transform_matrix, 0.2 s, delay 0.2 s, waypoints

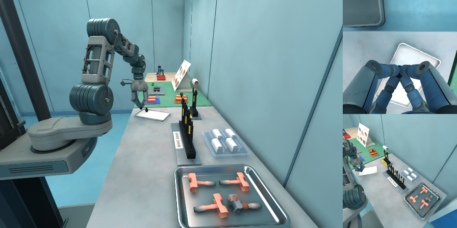R 373 377 87, 0 0 -100, 74 67 0, 6, tips 0 -13 156, 12 0 157, 0 12 157, -13 0 157. Base. Camera 446 -592 435, 11 91 -40, 99 -12 0
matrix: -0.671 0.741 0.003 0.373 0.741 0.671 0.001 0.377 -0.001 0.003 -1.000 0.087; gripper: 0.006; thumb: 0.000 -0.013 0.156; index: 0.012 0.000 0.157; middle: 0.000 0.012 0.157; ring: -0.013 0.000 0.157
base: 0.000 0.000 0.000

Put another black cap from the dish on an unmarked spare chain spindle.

matrix: -0.670 0.742 0.001 0.391 0.742 0.670 -0.002 0.341 -0.002 -0.001 -1.000 0.120; gripper: 0.000; thumb: 0.000 -0.003 0.151; index: -0.005 0.000 0.147; middle: 0.000 -0.005 0.147; ring: 0.002 0.000 0.148
